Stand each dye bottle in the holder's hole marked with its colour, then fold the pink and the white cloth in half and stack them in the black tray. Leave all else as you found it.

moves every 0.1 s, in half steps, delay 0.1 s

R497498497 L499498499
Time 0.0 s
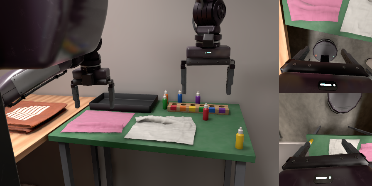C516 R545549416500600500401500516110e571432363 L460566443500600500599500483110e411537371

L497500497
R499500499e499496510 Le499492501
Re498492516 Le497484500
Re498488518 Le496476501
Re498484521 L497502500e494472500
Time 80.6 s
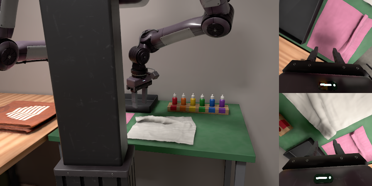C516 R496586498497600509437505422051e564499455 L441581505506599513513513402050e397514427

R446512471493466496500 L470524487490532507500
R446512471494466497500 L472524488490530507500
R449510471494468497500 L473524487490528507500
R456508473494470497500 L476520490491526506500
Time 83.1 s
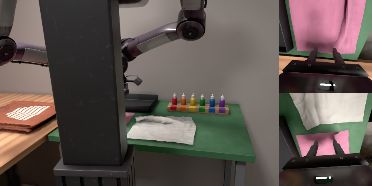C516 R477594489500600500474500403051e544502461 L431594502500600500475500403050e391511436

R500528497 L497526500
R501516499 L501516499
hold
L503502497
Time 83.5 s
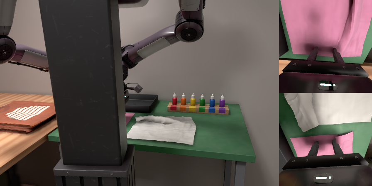C516 R477601489500600500474500403046e542502460 L429601503500600500474500403050e390511437

hold
R501500499
hold
R501502499
R501502499499500501490 L503502497500500500490
R501502499499500501490 L503502497500500500490
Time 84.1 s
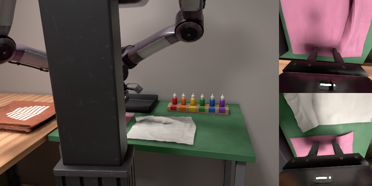C516 R477601489500600500474500403046e542502460 L429601503500600500474500403050e390511438

R501504499500500500490 L503502497500500500490
L503502497500500500490
R501502496500500500490 L503502497500500500490
R501502496500500500490 L501502496500500500490
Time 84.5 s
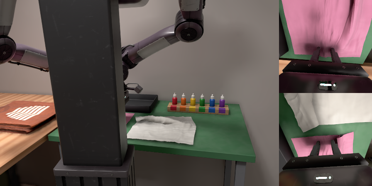C516 R477601489500600500474500403031e542502460 L430601503500600500474500403032e390511438

R503502497499500501490 L500502497500500500490
R503502497499500501490 L500502497500500500490
R503504497500500500491 L501502499500500500490
R503504497500500500491 L501502499500500500491
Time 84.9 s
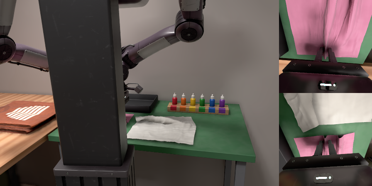C516 R477601489499600500474500403013e542502460 L430601503500600500474500404014e390511437

R501502496500500500494 L501502496500500500493
R501504496500500500495 L501502496500500500495
hold
hold
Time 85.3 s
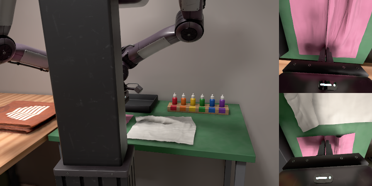C516 R477601489499600500474500403003e542502460 L430601503500600500474500404003e390511437

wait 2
R503502497
R503500497 L500498497
R503496497 L500494497
R503488497 L501486499
R503482497 L501480499
R503486497 L500486497
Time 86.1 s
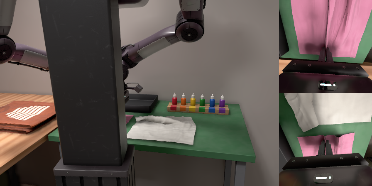C516 R477600489499600500474500403003e543502460 L430600503500600500474500404003e390511437

R503494497
hold
hold
R506480503501502499500e506492509 L504480501
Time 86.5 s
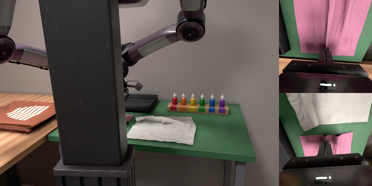C516 R477598489499600500474500403003e543502461 L430598503500600500474500404003e390511437

R511460506504502499500e515488510 L510458504503500500500
R517438509507502499500e524486510 L515436510507500499500
R518422510509502497500 L518422513510500499500
R517424511507502496500 L517424511507502499500
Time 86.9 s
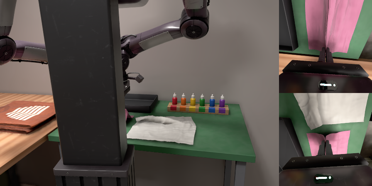C516 R479588491500600504473504404003e547500462 L432588505501600504474504404003e391511436

R514436511506502497500 L515434513507502499500e510500524
R514442511506500497500e508474526 L515438516507502499500e450464566
R515436519507500496500e511454543 L518436519507500499500e413424605
R521424536509500497500e516428560 L520426531507498499500e424406620
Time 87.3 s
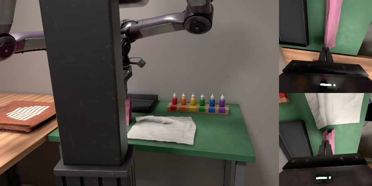C516 R482573493502600509472509404003e550497465 L436573508503599510472510404003e388509442

R532430555510500496500e521412564 L525432551509500497500e460416607
R539448577514500494500e518410555 L533448571513500496500e489438586
R539470588516500496500e512416544 L537470587516498496500e508454571
R539486594516500496500e505426534 L536486596516500496500e524468561
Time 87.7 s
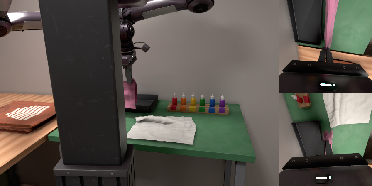C516 R489560508506598519473519406003e554479477 L442561521505598518474519405003e378492464

R539494599516500496500e501450521 L536494599514500494500e536486548
R537496601513500496500e497472511 L535496601513500496500
R537498598513500496500e497492503 L535496598514500497500e551504534
R537498595514498497500 L535496598516500496500e552504530
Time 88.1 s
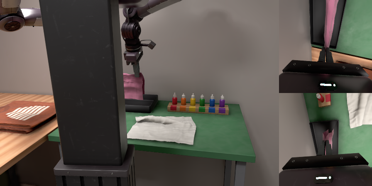C516 R497559530509596528473530408003e555467483 L449559543508596528475529408003e385488475

R535500587514498497500 L532500587516500496500
R529500572514500494500 L526500572514500497500
R524508555510500496500 L519508557511500497500
R517518543 L514516545
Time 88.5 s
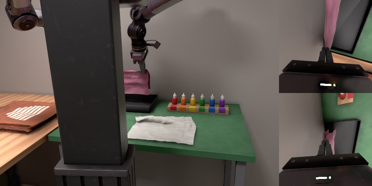C516 R504560548511592537475539411003e554466483 L456560562510592537476538411003e394487480

R512532530503500500500 L508530531
R510542518 L507540521
R506544509 L504544513
R504542504 L501540507
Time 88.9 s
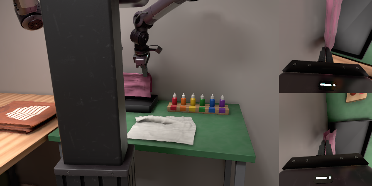C516 R506566556511591539475540412003e550469484 L458567569511592538476540412003e401487484

R501530499 L499528501
R501514496
L499502496
hold
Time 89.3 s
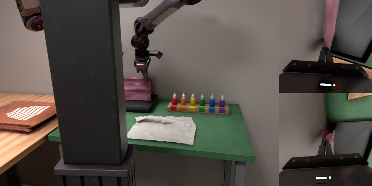C516 R506572557511591539475541412003e547472483 L459572570511592539476540412003e404488484

hold
hold
hold
hold
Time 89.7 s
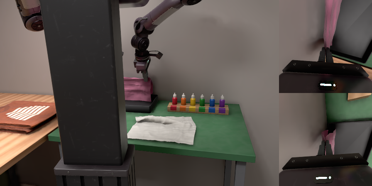C516 R506572556511591539475540412003e547472483 L459572570511592539476540412003e404488484

hold
R497512480497500500500 L495510480499500501500
R493526462496500501500 L490526462496500501500
R488538448493500501500 L486538449494500503500
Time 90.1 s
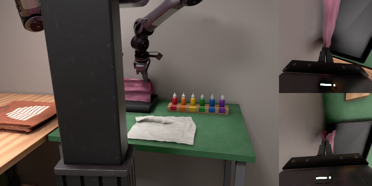C516 R506574554511592538475539411003e547472483 L458574567510592537475539411003e404489483

R486544440493500501500 L485542442494500503500
R486546440493500501500 L485544442491500503500
R488544445493500501500 L486544446491500503500
R489542452493500501500e485518493 L486542452494500503500
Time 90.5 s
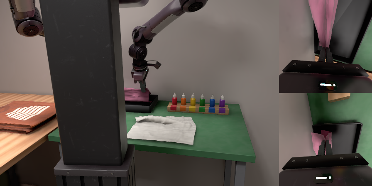C516 R502584542509594533475534409003e548478480 L455584556509594532475533409003e400493478

R490540453493500501500 L486540455494500503500
R490540456493500501500 L488540456493500501500
R490540456493500501500 L489538457493500501500
R493534462494500503500 L490534462494500503500
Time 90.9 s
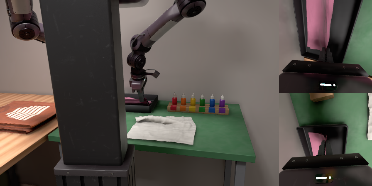C516 R500593533508596528474529408003e546482478 L452593546508596527474528408003e398496475

R496528470496500501511 L492528469496500501511
R499516482 L496516482499500501500
R500504492500502500500
R503498497
